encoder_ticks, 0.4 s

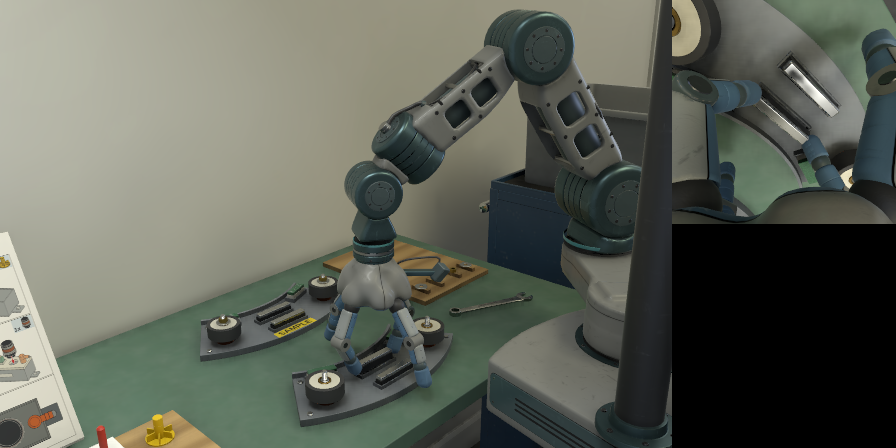R joints 33 -103 24 112 0 43 -30, 321 256 37, 0 1 -100, -19 98 1, 63, tips 0 -42 156, 98 0 155, 0 41 157, -97 0 156. Torso joints 564. Camera -448 787 582, 80 -49 -34, -53 -85 -4
2424,871,2323,3323,2045,2539,1705,63,0,-42,156,98,0,155,0,41,157,-97,0,156,564

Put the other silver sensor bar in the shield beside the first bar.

2421,871,2326,3322,2048,2543,1705,71,0,-45,156,97,0,156,0,44,157,-97,0,155,564
